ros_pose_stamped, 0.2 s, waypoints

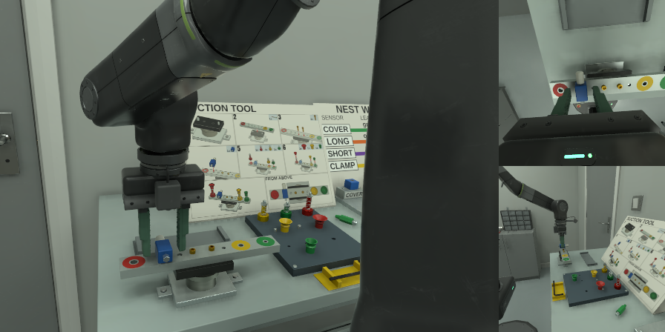R 480 128 92, 0 -1 -100, 2 -100 1, 42. Base. Camera 18 194 364, 88 -38 -29, -37 -92 7
pose: {position: {x: 0.4800, y: 0.1281, z: 0.0916}, orientation: {x: 1.000, y: 0.011, z: 0.000, w: 0.003}}
gripper: {position: 0.0418}
base: {forward: 0.0000, left: 0.0000, turn_left: 0.000}

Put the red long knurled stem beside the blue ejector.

pose: {position: {x: 0.4852, y: 0.1166, z: 0.1152}, orientation: {x: 1.000, y: -0.006, z: 0.000, w: 0.003}}
